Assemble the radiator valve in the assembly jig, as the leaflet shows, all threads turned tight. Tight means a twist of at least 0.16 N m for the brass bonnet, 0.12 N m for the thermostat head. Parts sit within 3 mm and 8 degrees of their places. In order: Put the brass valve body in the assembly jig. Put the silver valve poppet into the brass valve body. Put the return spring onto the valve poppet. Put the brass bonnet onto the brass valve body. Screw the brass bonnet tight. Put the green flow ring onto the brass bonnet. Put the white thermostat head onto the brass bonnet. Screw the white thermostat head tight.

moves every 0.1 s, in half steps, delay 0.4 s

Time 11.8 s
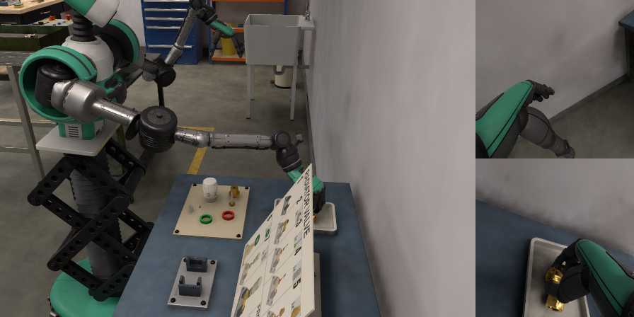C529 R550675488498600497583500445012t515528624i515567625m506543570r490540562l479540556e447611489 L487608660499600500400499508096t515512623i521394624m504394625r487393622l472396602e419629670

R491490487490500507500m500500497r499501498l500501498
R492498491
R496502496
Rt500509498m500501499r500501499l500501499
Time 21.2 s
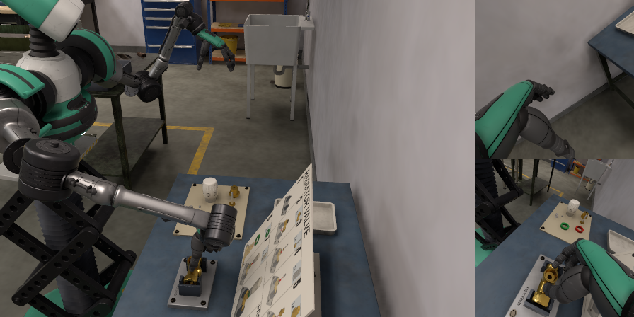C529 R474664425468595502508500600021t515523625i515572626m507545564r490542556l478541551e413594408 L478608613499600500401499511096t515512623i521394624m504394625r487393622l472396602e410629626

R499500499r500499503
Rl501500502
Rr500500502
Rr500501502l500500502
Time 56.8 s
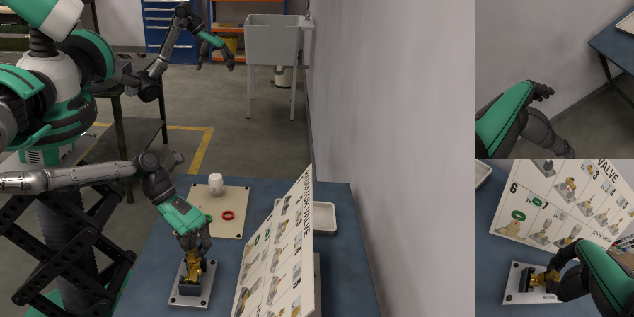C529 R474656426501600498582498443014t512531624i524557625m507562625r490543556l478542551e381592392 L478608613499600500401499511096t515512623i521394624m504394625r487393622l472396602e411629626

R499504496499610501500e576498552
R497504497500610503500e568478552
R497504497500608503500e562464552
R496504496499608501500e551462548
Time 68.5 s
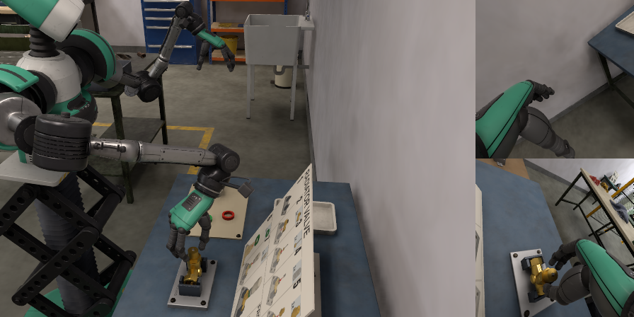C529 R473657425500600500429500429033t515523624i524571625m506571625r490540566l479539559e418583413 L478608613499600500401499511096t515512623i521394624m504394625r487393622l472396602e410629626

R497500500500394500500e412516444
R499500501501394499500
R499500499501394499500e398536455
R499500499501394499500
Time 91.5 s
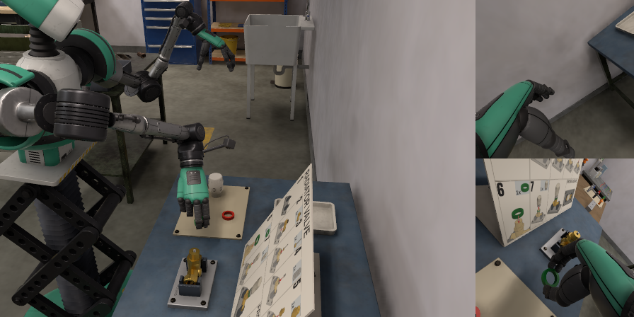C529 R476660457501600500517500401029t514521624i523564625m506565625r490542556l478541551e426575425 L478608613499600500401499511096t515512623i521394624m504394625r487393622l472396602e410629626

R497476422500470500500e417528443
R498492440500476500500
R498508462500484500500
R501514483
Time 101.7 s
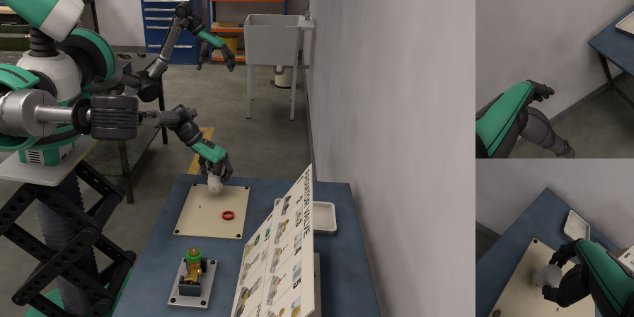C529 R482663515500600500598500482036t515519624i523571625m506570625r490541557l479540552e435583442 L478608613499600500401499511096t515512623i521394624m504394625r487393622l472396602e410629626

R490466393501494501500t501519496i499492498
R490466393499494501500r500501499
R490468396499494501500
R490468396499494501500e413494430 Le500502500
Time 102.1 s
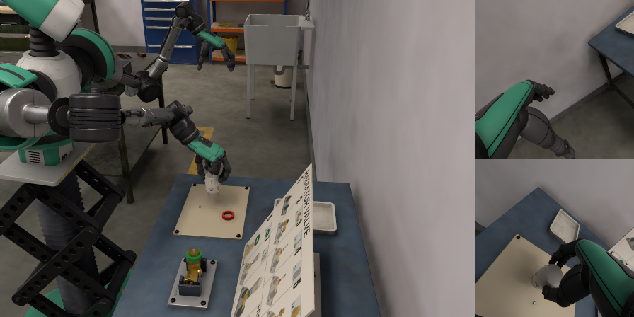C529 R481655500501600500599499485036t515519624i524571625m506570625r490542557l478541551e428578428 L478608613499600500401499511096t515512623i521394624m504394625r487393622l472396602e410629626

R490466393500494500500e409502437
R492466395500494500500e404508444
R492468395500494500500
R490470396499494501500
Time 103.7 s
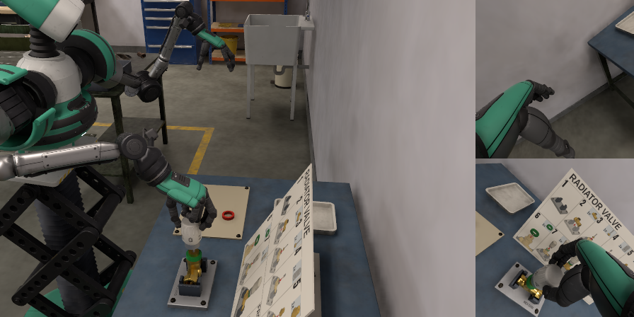C529 R473638425500600500600500500036t515520624i524570625m506570625r490543556l478542551e371586391 L478608613499600500401499511096t515512623i521394624m504394625r487393622l472396602e411629626

R501500501499500501500
R504502502497500503500
R507506502496500504500t502519496m499489496
R507512502494500505500
R504516502
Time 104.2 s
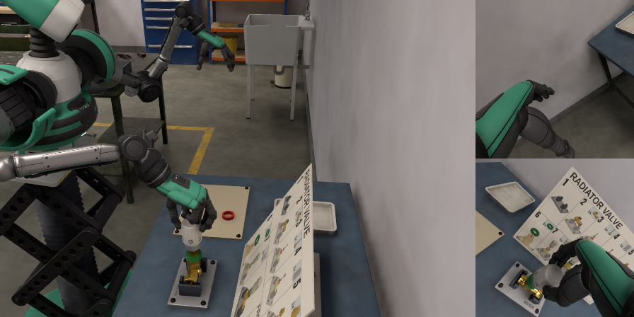C529 R474639425500600500600500500036t515520624i524570625m506570625r490543556l478542551e371586391 L478608613499600500401499511096t515512623i521394624m504394625r487393622l472396602e411629626

R500516500
R499512501
R499508501
hold
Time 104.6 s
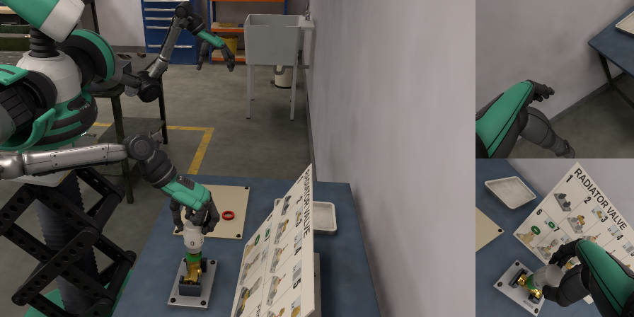C529 R475641425497600496600503500036t515520624i524570625m506570625r490543556l478542551e375584391 L478608613499600500401499511096t515512623i521394624m504394625r487393622l472396602e411629626

hold
hold
R497506500499500499500
R496506501499500496500
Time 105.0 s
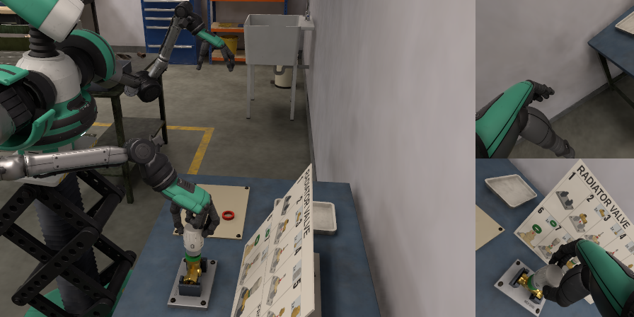C529 R475643425497600496600503500036t515520624i524570625m506570625r490543556l478542551e375585391 L478608613499600500401499511096t515512623i521394624m504394625r487393622l472396602e411629626

R494508503497498494500
R494512503497498494500
R497514500
R497516500
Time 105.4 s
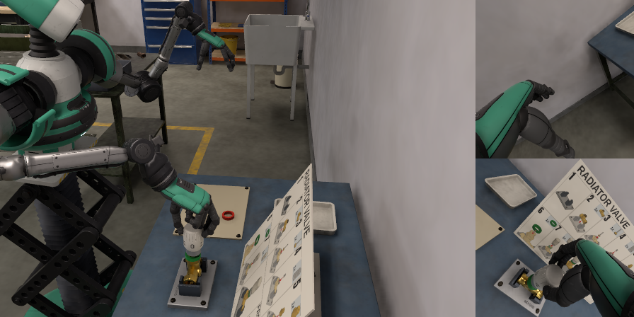C529 R475643425498600495600502500036t515520624i524570625m506570625r490543556l478542551e375585391 L478608613499600500401499511096t515512623i521394624m504394625r487393622l472396602e411629626

hold
hold
R497516500
Rt504519496
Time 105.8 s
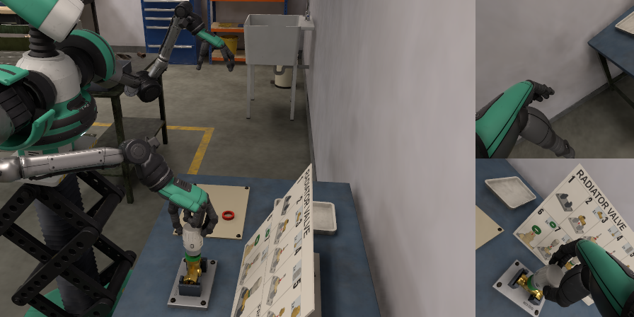C529 R474643426501600494600499501036t514520624i524570625m505570625r490543556l478542551e373586391 L478608613499600500401499511096t515512623i521394624m504394625r487393622l472396602e411629626

R494518500500500500500
R493520501499500499500
R494522500
R497524500
R497524500t502519496m501490497
hold
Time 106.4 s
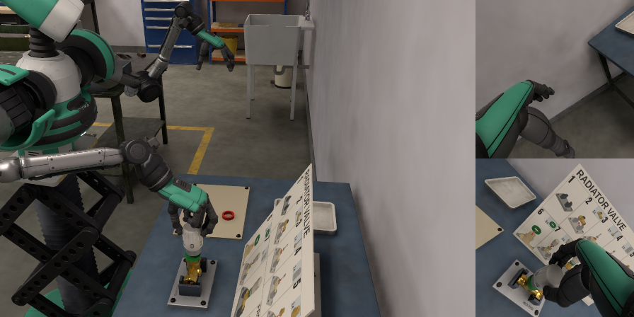C529 R474643426502600494600498501036t514520624i524570625m505570625r490543556l478542551e373586391 L478608613499600500401499511096t515512623i521394624m504394625r487393622l472396602e411629626

hold
R494524500
hold
R493526498501500501500
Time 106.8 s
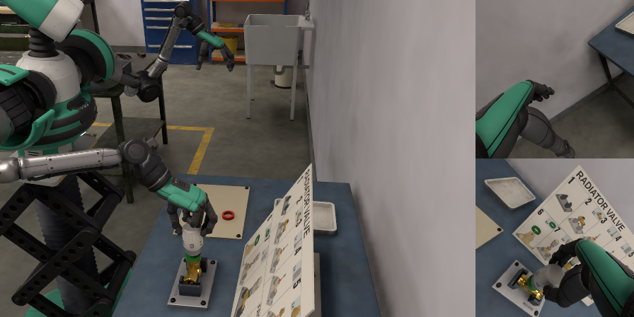C529 R474643426503600493600497501036t514520624i524570625m506571625r490543556l478542551e373586391 L478608613499600500401499511096t515512623i521394624m504394625r487393622l472396602e411629626

R492528500
R493530501
R494532500
hold
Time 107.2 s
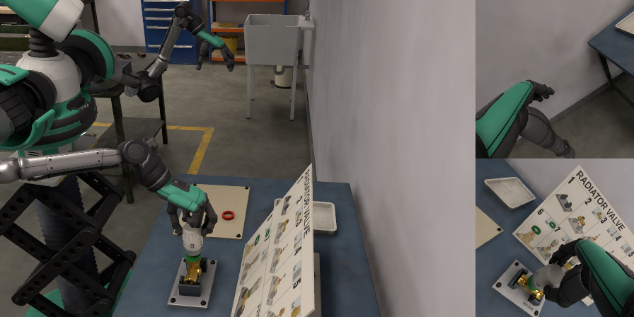C529 R474643426503600493600497501036t514520624i524571625m506571625r490543556l478542551e372586391 L478608613499600500401499511096t515512623i521394624m504394625r487393622l472396602e411629626

hold
R496526498
R497520497
R497516497
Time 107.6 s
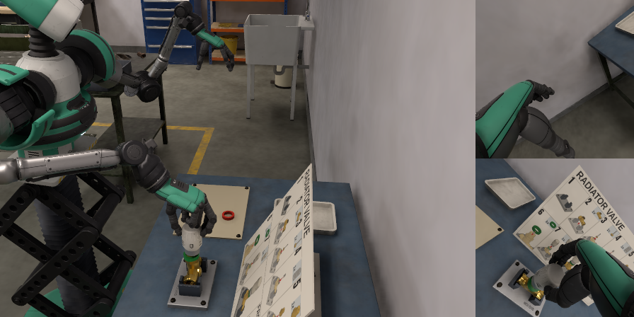C529 R473643426504600493600496501036t513520624i524571625m506572625r490543556l478542551e372586391 L478608613500600500401500511096t515512623i521394624m504394625r487393622l472396602e411629626

R497512497
hold
R496512498
hold
hold
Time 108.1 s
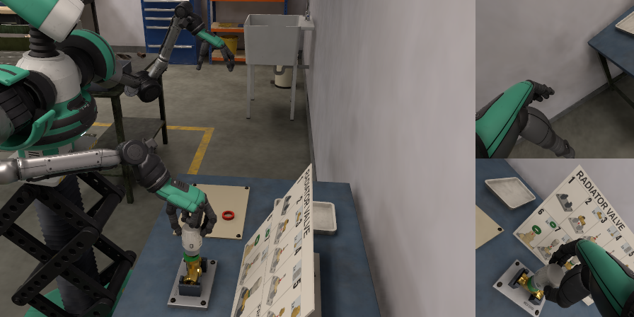C529 R473643426503600493600497501036t513520624i524571625m507571625r490543556l478542551e372586391 L478608613499600500401499511096t515512623i521394624m504394625r487393622l472396602e411629626

R499506499
R497498500
R497492500
R499488499
R500488500
hold
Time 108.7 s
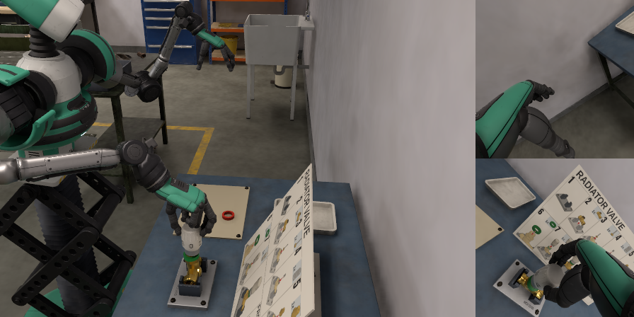C529 R473643426503600494600497501036t514520624i524571625m507571625r490543556l478542551e372586391 L478608613499600500401499511096t515512623i521394624m504394625r487393622l472396602e411629626

Rt500519496
hold
hold
hold
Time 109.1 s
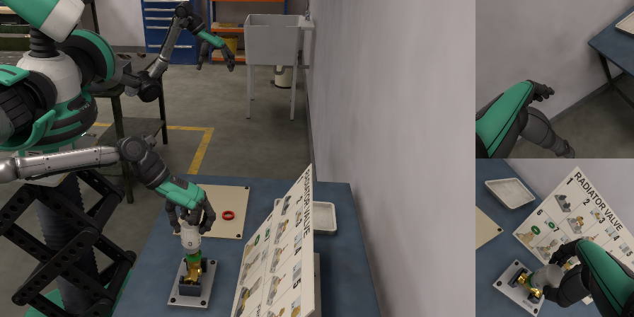C529 R473641426502600494600498501036t515520624i524571625m507571625r490543556l478542551e371586391 L478608613499600500401499511096t515512623i521394624m504394625r487393622l472396602e411629626

R501500499
R503502500501500499500
R504504499
R504504499
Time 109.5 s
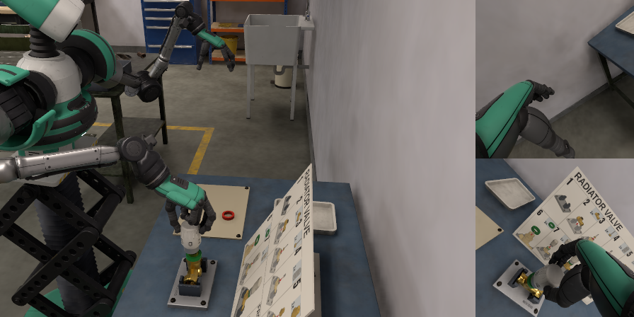C529 R473641426502600494600498501036t513520624i524570625m507571625r490543556l478542551e371586391 L478608613499600500401499511096t515512623i521394624m504394625r487393622l472396602e411629626

R503504500
hold
hold
hold
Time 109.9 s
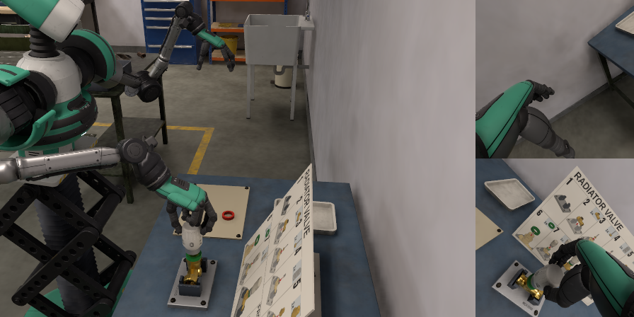C529 R474642425503600494600497501036t513520624i524570625m507571625r490543556l478542551e372586391 L478608613499600500401499511096t515512623i521394624m504394625r487393622l472396602e411629626

R500500500501500499500
hold
R497502500
R497504500501500499500
R499504501
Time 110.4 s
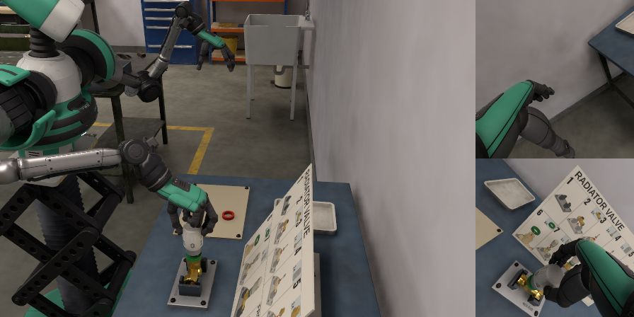C529 R474642425503600494600497501036t513520624i524570625m507571625r490543556l478542551e372586391 L478608613499600500401499511096t515512623i521394624m504394625r487393622l472396602e411629626

R500504500
hold
hold
R500504500500522500500
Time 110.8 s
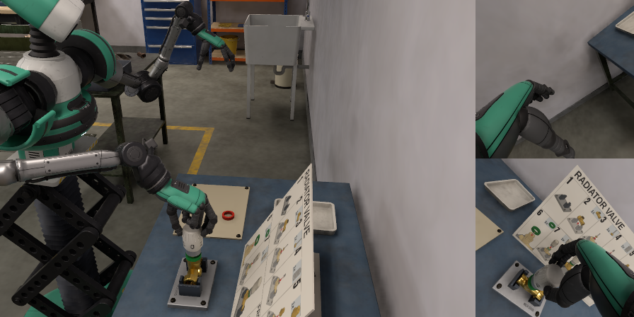C529 R474643425504600496600496500036t513520624i524570625m507571625r490543556l478542551e371587391 L478608613499600500401499511096t515512623i521394624m504394625r487393622l472396602e411629626

R499504501499548499500t502520496e525486501
R499504501499576499500i499492499
R500504500499598499500e583466517
R501504499497608497500
R503502500496610498500e614462546
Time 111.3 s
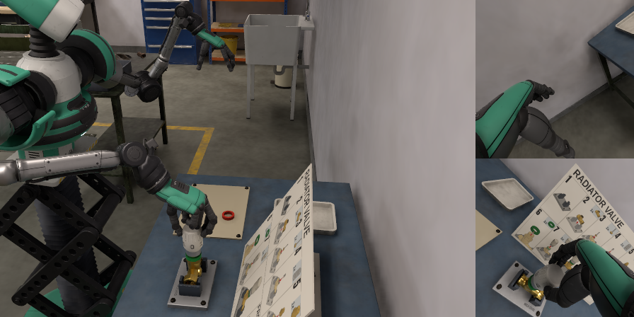C529 R474643425504600495600496494036t513520624i524570625m507571625r490543556l478542551e372587391 L478608613499600500401499511096t515512623i521394624m504394625r487393622l472396602e411629626

R503502500497610500500
R501502499499610501500
R501502499499610501500
R500502500499608501500e576494558
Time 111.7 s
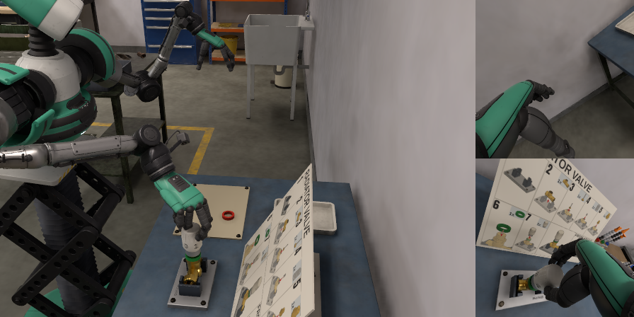C529 R474643425502600493575494434036t512520624i525570625m507571625r490543556l478542551e387580394 L478608613499600500401499511096t515512623i521394624m504394625r487393622l472396602e410628626

R499502499499608501500t504520496m499488496e566476562
R499502499499610501500e558484558
R499500499499610501500e547498549
R499500499500608500500
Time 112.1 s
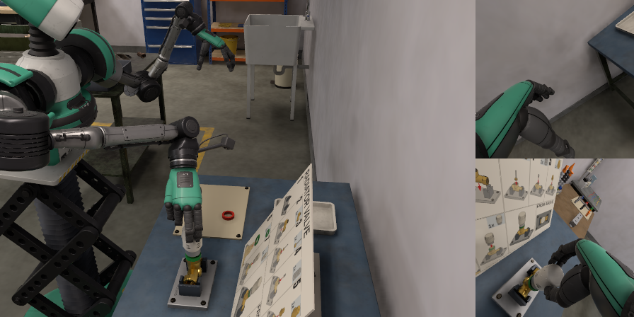C529 R474643425496600494503494400036t512520624i525570625m507571625r490543556l478542551e408577405 L478608613499600500401499511096t515512623i521394624m504394625r487393622l472396602e410629625

R499502499500608500500i498491498e523518522
R499502499501608501500
R497502500500608500500e499520496
R497502500500606500500
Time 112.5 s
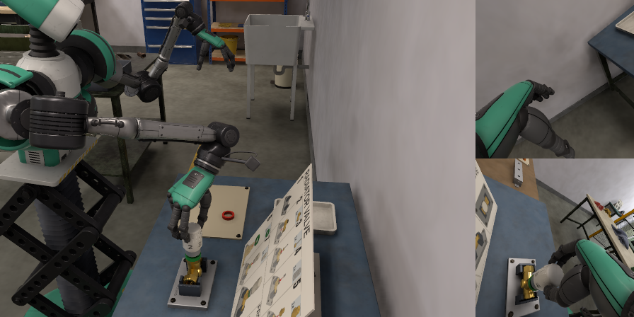C529 R473643425492600499430494429036t513520624i525571625m506571625r490543556l478542551e420575417 L478608613499600500401499511096t515512623i521394624m504394625r487393622l472396602e411629626

R497502500501606499500
R496502498501608499500
R494502500501608499500
R497502500501608499500
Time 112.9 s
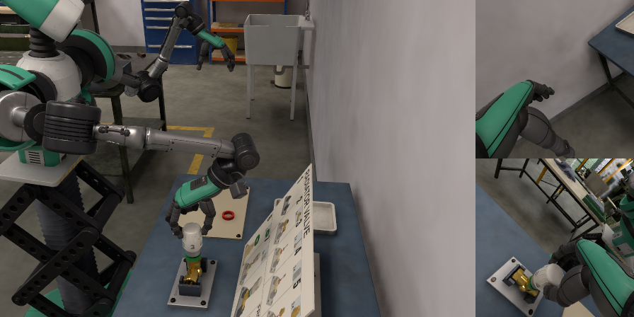C529 R473643425494600504400494503036t514520624i524571625m506571625r490543556l478542551e422579419 L478608613499600500401499511096t515512623i521394624m504394625r487393622l472396602e411629626

R497502500501608499500
R497502500501604499500
R499502501501586499500
R499504501501562499500t502515497i499493498m500491497
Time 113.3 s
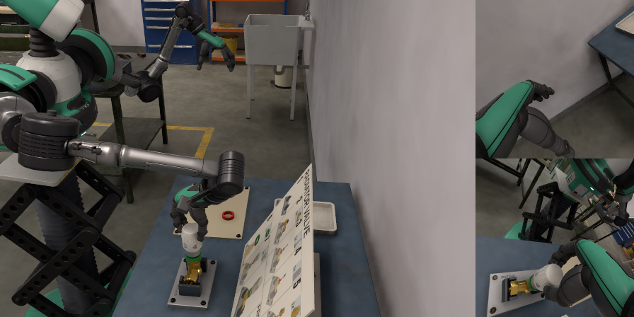C529 R473643425499600507433494574036t514520624i524570625m506571625r490543556l478542551e413581409 L478608613499600500401499511096t515512623i521394624m504394625r487393622l472396602e410629626

R499502501501534499500t501505499i500498499m500497499
Rt500499500i500501500m500501500
Rt500499500i500502500m500501500
Rt500499500i500502500m500502500
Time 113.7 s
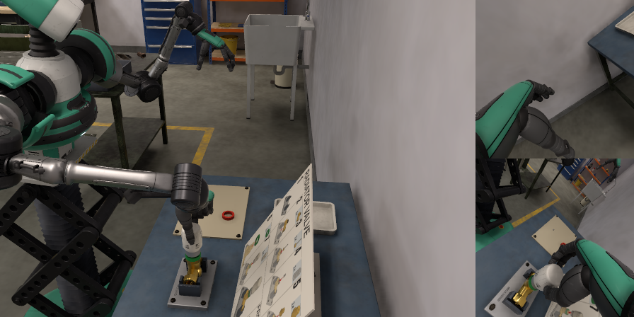C529 R473643425504600506501494600036t513520624i524570625m506571625r490543556l478542551e394582397 L478608613499600500401499511096t515512623i521394624m504394625r487393622l472396602e410629626

R499500499t501498500i500503500m500502500
Rt501495500i500507500m500507500r500499501l500499501
Rt501492500i500509500m500508500r500499502l501498503
R501500501500496500500t501495500r500499505l501498505
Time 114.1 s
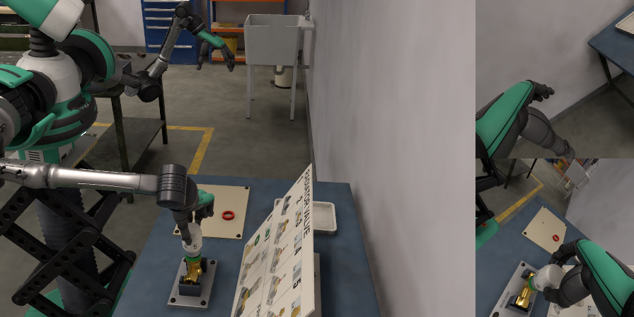C529 R473644425505600505516494599040t513518624i524572625m506573625r490543556l478542551e389583395 L478608613499600500401499511096t515512623i521394624m504394625r487393622l472396602e411629626

R503500500499478501500t501498500r500499504e529488512
R503498500496454504500r500499507
R506496500493422504500t501501500l500500502
R504500502493398504500
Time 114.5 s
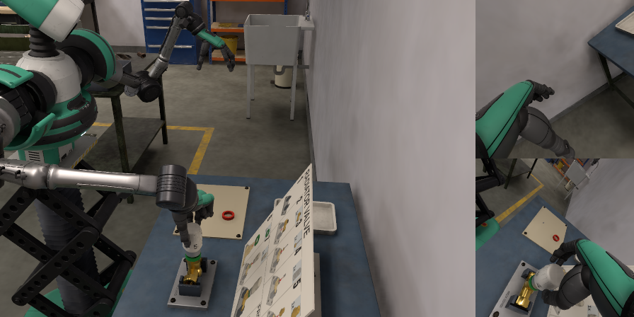C529 R473644425505600506515494599053t514512624i524580625m506580626r490542557l479540553e389583395 L478608613499600500401499511096t515512623i521394624m504394625r487393622l472396602e411629626

R504500504494388503500r500500502l500500502
R501498504493386501500l500500502
R498498504494386500500e562488557
R499498501497386500500
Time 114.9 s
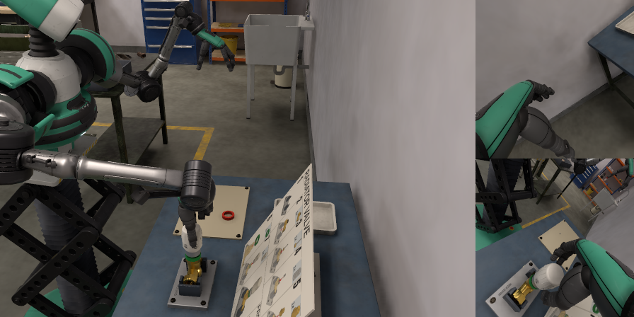C529 R473643425502600503472497596055t515511624i524582625m506582626r490540565l479539557e400581400 L478608613499600500401499511096t515512623i521394624m504394625r487393622l472396602e410629626

R499498501499386501500
R499500501499386501500
R500500500497386500500e501472507
R500498500497386500500
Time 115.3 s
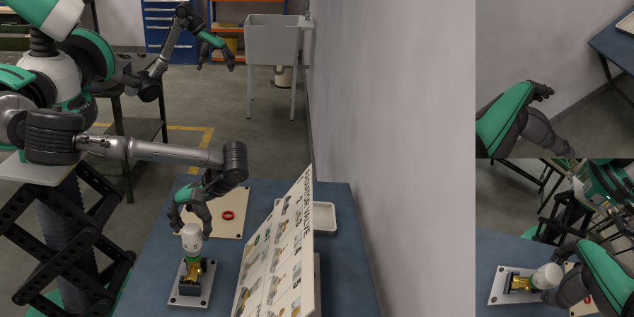C529 R473643426500600501409500542055t515512624i524582625m506582626r490540566l478539559e417580412 L478608613499600500401499511096t515512623i521394624m504394625r487393622l472396602e410629626

R499498499499386501500
R499498499500386500500
R499500499500386500500
R499500499500388500500e444478459
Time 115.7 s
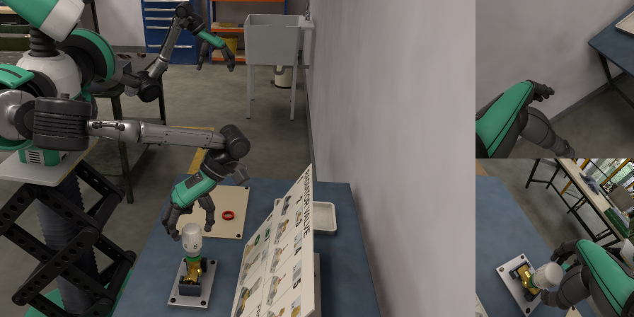C529 R473643426500600500409500459055t515512624i524582625m506582626r490540566l478539559e420575417 L478608613499600500401499511096t515512623i521394624m504394625r487393622l472396602e410629626

R497500500500388500500e435496451
R499500501500386500500e417524437
R500500500501388499500e407548435
R499500499501388499500e397558442
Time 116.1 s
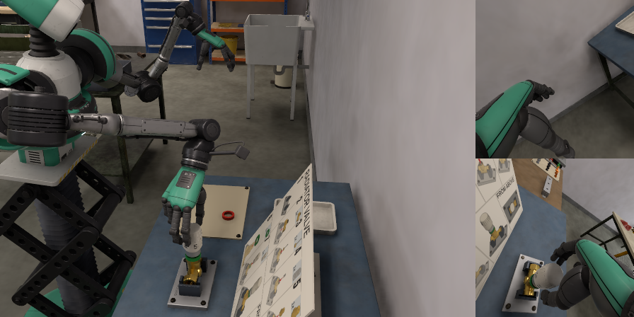C529 R473643426500600500472500404055t515512624i524582625m506582626r490540566l478539559e412571411 L478608613499600500401499511096t515512623i521394624m504394625r487393622l472396602e410629626

R497500497501386499500
R499502499501390499500t500503500i499497500m500497499
R501496499502412496500t500505500i499495500m500495499
R502498496503440497500t500505500i500495500m500495500
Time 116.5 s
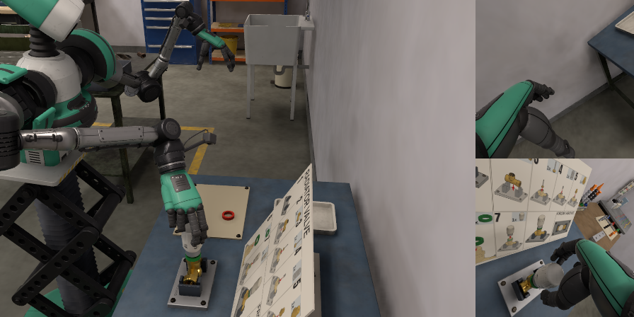C529 R473643426500600500553500415055t515512624i524582625m506582626r490540566l478539559e396574399 L478607613499600500401499511096t515512623i521394624m504394625r487393622l472396602e410629626

R502500496501470499500t500504500i500495500m500496500
R500500497501490499500t500504500i500496500m500496500
Ri500495500m500495500
Rt500503500i500496500
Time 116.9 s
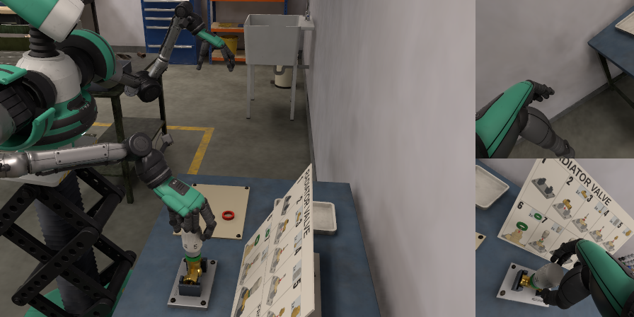C529 R473643425500600499596499473048t515515624i523578625m506578625r490540566l478539559e376584391 L478608613499600500401499511096t515512623i521394624m504394625r487393622l472396602e411629626

Rt500499500i500501500m500496500
Rt500502500i500499500m500499500
Rt501511498i499495499m500496499r500500498l501500499
Rt501519497i499491499m500493498r500500497l501500497
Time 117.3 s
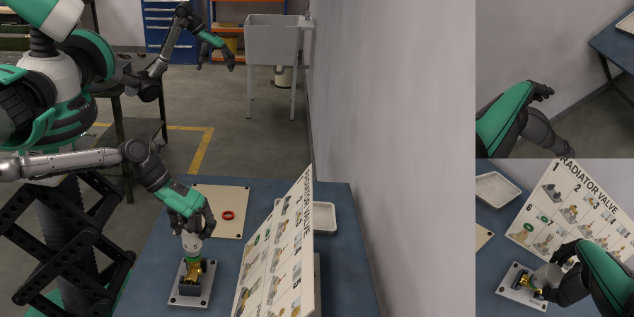C529 R473643425501600500598499481040t515518624i524573625m506573625r490540566l478539559e373585391 L478608613499600500401499511096t515512623i521394624m504394625r487393622l472396602e411629626

Rt501520496i499491498m500492497
R499502501t501520496i499489498m500490497r500500497l501500497
Ri499488498m500489497r500500497
Rl500500498
Rr499500497l500500498
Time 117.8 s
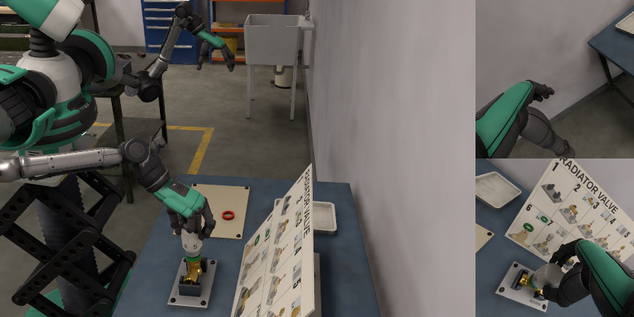C529 R473643425501600500598499481037t515520624i523573625m506572625r490540564l479539558e373585391 L478608613499600500401499511096t515512623i521394624m504394625r487393622l472396602e411629626

hold
R500502500500512500500t502520495m499490497r500501497l500501498
R500504500500534500500
R499504501500560503500
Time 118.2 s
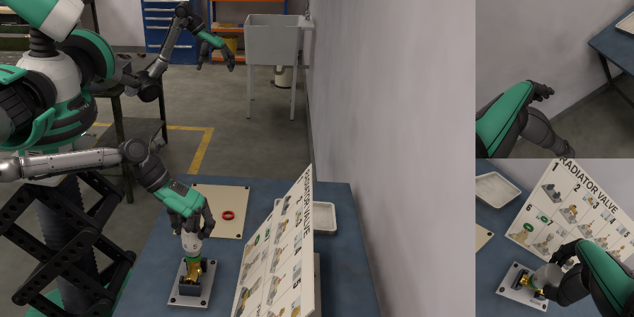C529 R473643425501600500598499481036t515520624i524572626m507571625r491540561l479539554e373585391 L478608613499600500401499511096t515512623i521394624m504394625r487393622l472396602e411629626

R499504501500586503500r500501498l500501499
R500506503499604501500e595466528
R500506503499610501500
R500504503499610501500t503520495r499501499l500501499e602470548
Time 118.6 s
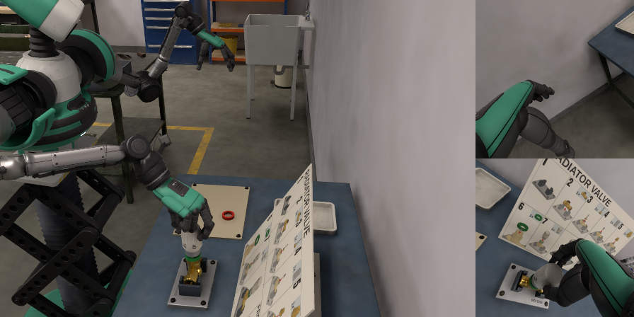C529 R473643425501600500593499464036t515521624i524572626m506571625r490541558l479540552e375585391 L478608613499600500401499511096t515512623i521394624m504394625r487393622l472396602e411629626

R500504503499608501500
R500504503499608501500
R500504503500610503500e572500551
R500504503500610503500e562492552
